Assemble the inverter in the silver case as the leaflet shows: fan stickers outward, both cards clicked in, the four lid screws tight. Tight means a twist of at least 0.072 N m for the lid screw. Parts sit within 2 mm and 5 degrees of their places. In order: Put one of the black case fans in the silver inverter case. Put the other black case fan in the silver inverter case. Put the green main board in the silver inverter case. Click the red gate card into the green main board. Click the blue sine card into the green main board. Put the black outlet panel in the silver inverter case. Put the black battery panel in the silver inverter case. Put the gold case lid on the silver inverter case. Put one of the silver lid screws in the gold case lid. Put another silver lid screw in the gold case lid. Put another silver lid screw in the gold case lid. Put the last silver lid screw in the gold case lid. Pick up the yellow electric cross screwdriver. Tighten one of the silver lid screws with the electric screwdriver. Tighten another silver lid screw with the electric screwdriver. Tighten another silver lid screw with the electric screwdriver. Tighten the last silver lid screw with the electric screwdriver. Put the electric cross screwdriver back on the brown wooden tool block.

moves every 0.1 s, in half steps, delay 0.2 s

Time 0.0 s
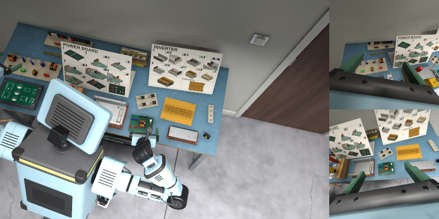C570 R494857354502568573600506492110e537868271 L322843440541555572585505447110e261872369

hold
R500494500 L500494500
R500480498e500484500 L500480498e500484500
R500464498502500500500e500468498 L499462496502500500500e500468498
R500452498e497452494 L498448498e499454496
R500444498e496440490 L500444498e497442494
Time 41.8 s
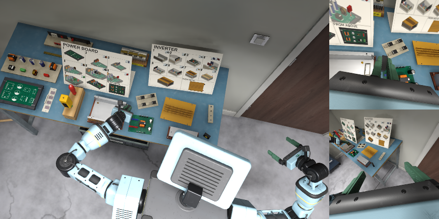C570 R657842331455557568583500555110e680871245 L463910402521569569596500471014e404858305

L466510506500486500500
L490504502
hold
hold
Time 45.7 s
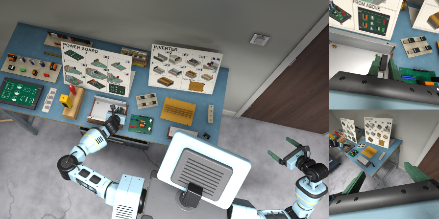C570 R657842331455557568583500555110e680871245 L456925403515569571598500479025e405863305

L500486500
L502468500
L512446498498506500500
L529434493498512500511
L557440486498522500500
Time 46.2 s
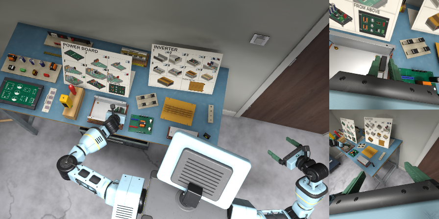C570 R657842331455557568583500555110e680871245 L457920403515569570598500478025e404861304

L578460479498532502500e507490517
L587468477498538502500
L589470477498538500500
L589470475496538501500
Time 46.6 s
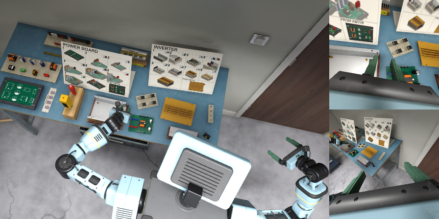C570 R657842331455557568583500555110e680871245 L470908400528570565592501460036e405858307

L589468475496538503500
L587470475498538502500
L585474475498536500500
L589478473498536500500
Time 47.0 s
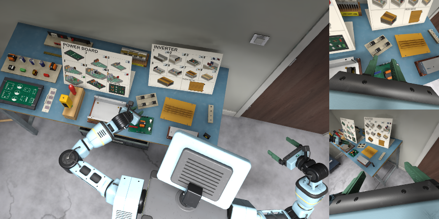C570 R657842331455557568583500555110e680871245 L490901395544572553577501436036e409860314

L589486473498536502500e540510546
L591492474498538502500e545508549
L589498475498538502500
L591500472498538502500
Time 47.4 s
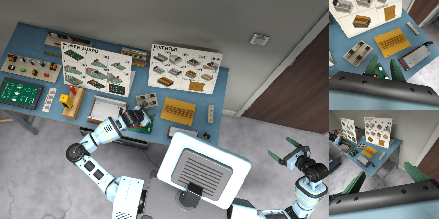C570 R657842331455557568583500555110e680871245 L510897389556574538556501417036e418863324

L589500473498536502500
L588500471498536502500
L588500471500536502500
L589504473501538504500
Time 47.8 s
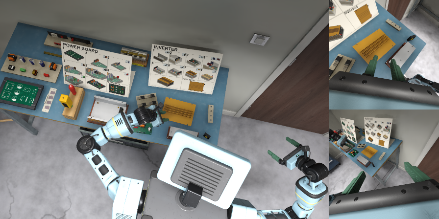C570 R657842331455557568583500555110e680871245 L532897382563575518527500404036e431866334

L587510473499538504500
L583518474498536502500
L583524474500536502500
L581526474502536502500
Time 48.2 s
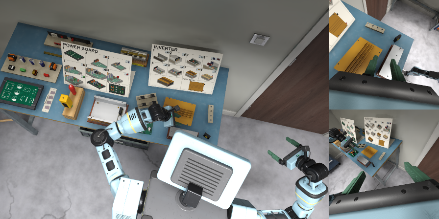C570 R657842331455557568583500555110e680871245 L549899377564577501502500400036e448869343

L581530474503536504500
L581532476503536504500
L581532474500538502500
L577532475500536502500
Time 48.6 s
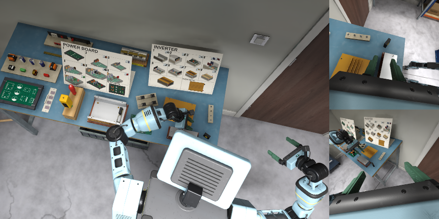C570 R657842331455557568583500555110e680871245 L567905371560578484474500403036e468871347

L577532477502534502500
L568528480502530502500
L552522483500524502500
L529512491502514502500
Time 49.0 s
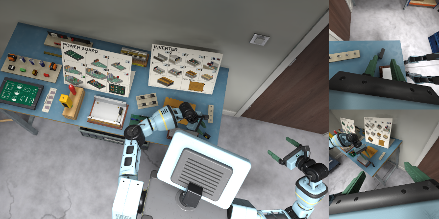C570 R657842331455557568583500555110e680871245 L584912366553579469449500414036e490872346

hold
hold
hold
hold
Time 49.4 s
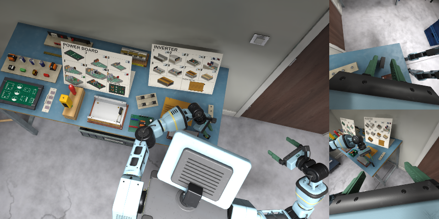C570 R657842331455557568583500555110e680871245 L589914364549580465441500419036e495871345

hold
L504524497
L505546495498498500500
L503550495
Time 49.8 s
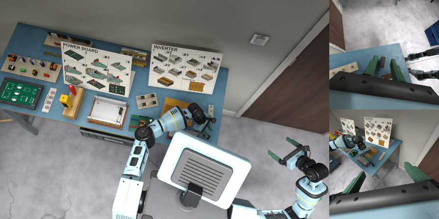C570 R657842331455557568583500555110e680871245 L590916364549580465441500419036e496872345

L502540500
L500530500
L500522500
hold
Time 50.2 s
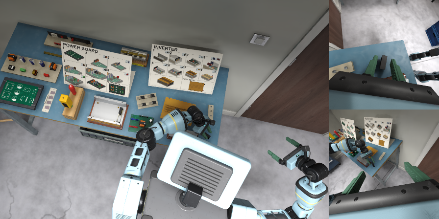C570 R657842331455557568583500555110e680871245 L590925364549580464442499419036e497876343

L500502500
hold
hold
L500500500500500500464
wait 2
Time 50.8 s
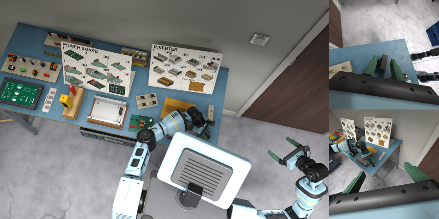C570 R657842331455557568583500555110e680871245 L590927364549580465442500419036e498877343

hold
hold
hold
hold
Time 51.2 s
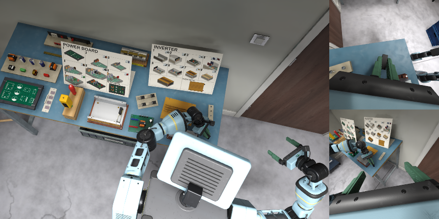C570 R657842331455557568583500555110e680871245 L590927364549580465442500419014e498877343

hold
L500494500
L500482500
L500460500
L500436500500498500500
L498422500500490500500
L492420503500478500500
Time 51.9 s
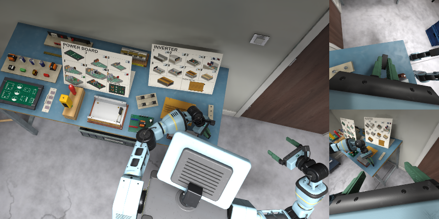C570 R657842331455557568583500555110e680871245 L590921364549580465442500418014e496873345

L473436509500470500500
L445464513498466500500
L424488517498466500500
L416498518500466500500e396500499
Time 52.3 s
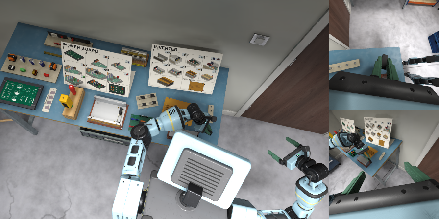C570 R657842331455557568583500555110e680871245 L586905365554580475458500409014e483869348

L412500519500466500500e395498493
L412500519498466500500e402500486
L414502519498466500500e407500479
L412500521500464500500
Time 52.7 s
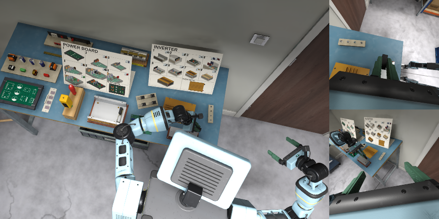C570 R657842331455557568583500555110e680871245 L567905369559580490483500401014e461869346

L412500521500466500500
L410500519500464500500
L410500519500464500500
L412502519500466500500
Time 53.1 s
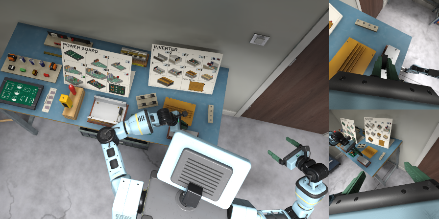C570 R657842331455557568583500555110e680871245 L548905374560580506510500401014e441868340

L410502521498466500500
L410500521498466500500
L410500519500466500500
L410500519500464500500e441478453
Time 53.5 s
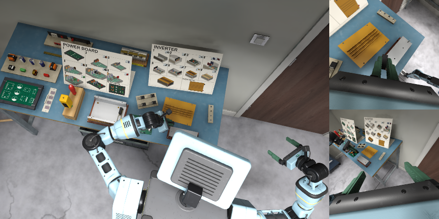C570 R657842331455557568583500555110e680871245 L528905378556580522537500407014e426866331

L410502519500464500500e448476454
L410500519500466500500e452478453
L410502519500466500500e455482453
L408502520500464502500e460478454
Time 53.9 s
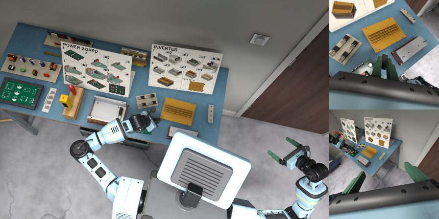C570 R657842331455557568583500555110e680871245 L508905382548580536560500420014e414862320

L408506518500464502500
L410510519500466500500
L410516519500466500500
L408516520500464500500
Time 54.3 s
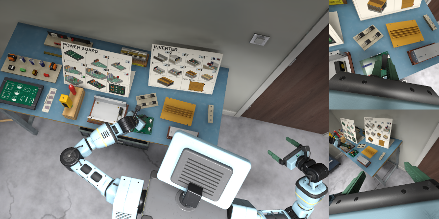C570 R657842331455557568583500555110e680871245 L487906386537580548579500439014e406857310

L410518517500464500500
L409520515500464500500
L417518514500468500500
L431514514500474502500
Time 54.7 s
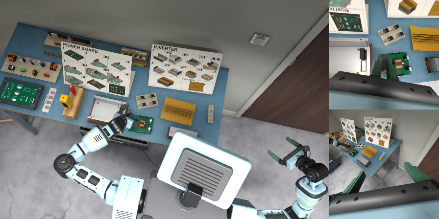C570 R657842331455557568583500555110e680871245 L467909390523580556593500463014e402854302

L455510510500482502500
L480504503
L496500501500498500500
hold
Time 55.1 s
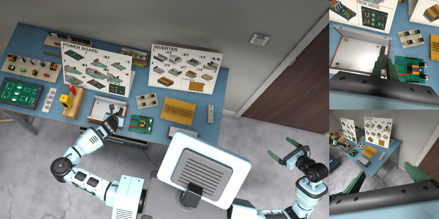C570 R657842331455557568583500555110e680871245 L454912392513580559598500479014e400853300

hold
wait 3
L500518500
L500534500
L500538498
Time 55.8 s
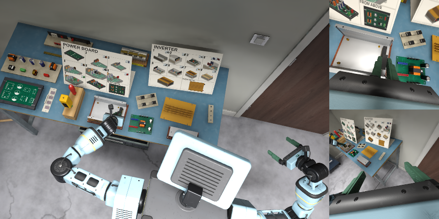C570 R657842331455557568583500555110e680871245 L454912392512580559598500479014e401853300

L500528498
L502516498
L502506500
hold
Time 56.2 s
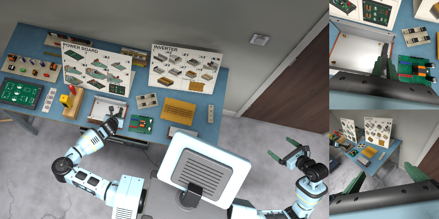C570 R657842331455557568583500555110e680871245 L454920392512580559598500479014e401855301

hold
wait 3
L498506500
L496514501
L498520500
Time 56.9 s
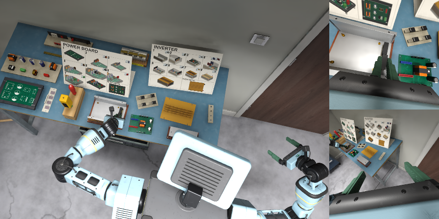C570 R657842331455557568583500555110e680871245 L454920392512580559598500479014e401855301

L500520500
L500514500
hold
hold
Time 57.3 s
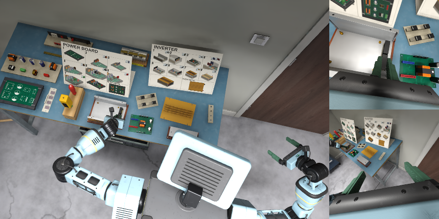C570 R657842331455557568583500555110e680871245 L454924392512580559598500479014e402857301

hold
hold
hold
hold
L500504500500500500514
L500504500500500500511
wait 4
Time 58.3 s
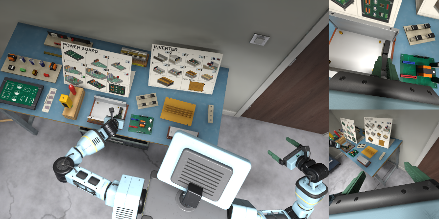C570 R657842331455557568583500555110e680871245 L454924392512579559598500479014e402857301

hold
hold
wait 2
L500488500
L500476500
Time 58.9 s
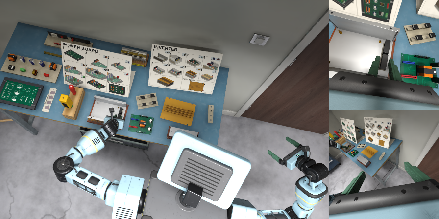C570 R657842331455557568583500555110e680871245 L454924392512580559598500479025e402857301

L506458499
L515448495498500500531
L545462490
L576484483500498500500e518514533
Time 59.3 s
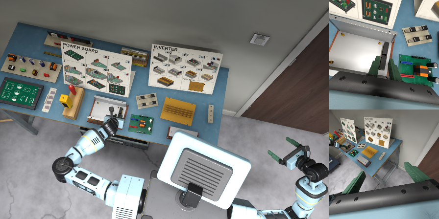C570 R657842331455557568583500555110e680871245 L455918392512580559598500479025e401854301

L590500481500494500500
L590502481500492500500
L588508479500492500500
L584506482500494500500
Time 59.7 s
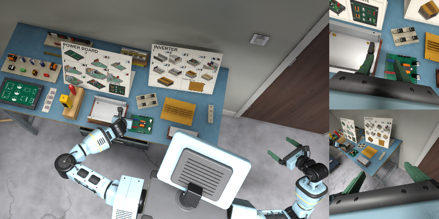C570 R657842331455557568583500555110e680871245 L471914388511580559598500482056e406860309

L570504484
L549504490
L525504494
hold
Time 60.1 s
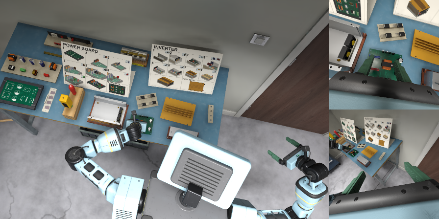C570 R657842331455557568583500555110e680871245 L488915385509580560599500486056e414868318

hold
L500500500
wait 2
L502524500
L502546502500498500500
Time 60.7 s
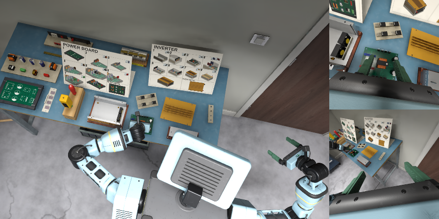C570 R657842331455557568583500555110e680871245 L490916384509580559599500485056e415868318

L502550500e506516501
L500538500e504508499
L500530500
L500520500
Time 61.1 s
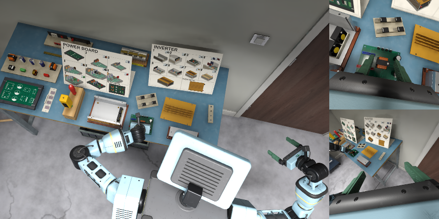C570 R657842331455557568583500555110e680871245 L490924384508580559599500486056e416871318

L500512498
L500502500
hold
hold
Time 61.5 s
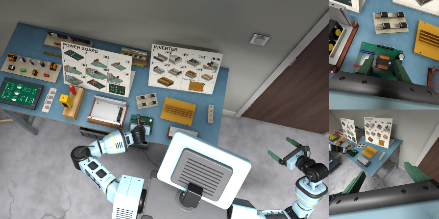C570 R657842331455557568583500555110e680871245 L490928384508580560599500486056e417872318

L500500500500500500460
L500500500500500500460
L500500500500500500460
L500500500500500500460
L500500500500500500490
L500500500500500500490
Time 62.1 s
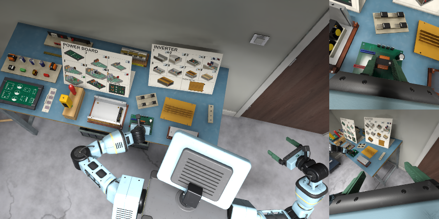C570 R657842331455557568583500555110e680871245 L490928384508580560599500486042e417873318

L500500500500500500490
hold
L500494500
L500482500
L500460502
L500438500
L500416500
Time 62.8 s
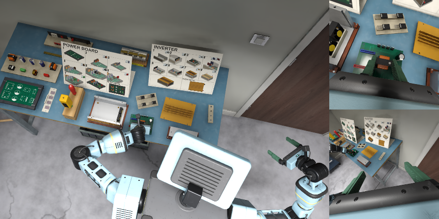C570 R657842331455557568583500555110e680871245 L490924384508580559599500486042e416871318

L498404500
L481414507
L450438517500502500500
L423464525502504500500
